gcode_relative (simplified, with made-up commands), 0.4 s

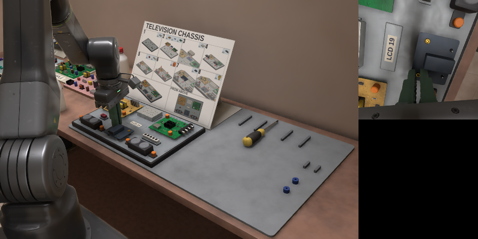R 450 260 750, 0 0 -100, -95 -32 0, 6. Base. Camera -167 -620 1355, 61 61 -50, 68 -73 -7

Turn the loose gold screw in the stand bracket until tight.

G91 G1 X-0.1 Y0.2 Z-0.3 A-0.2 B-0.3 C-48.3 S15.6
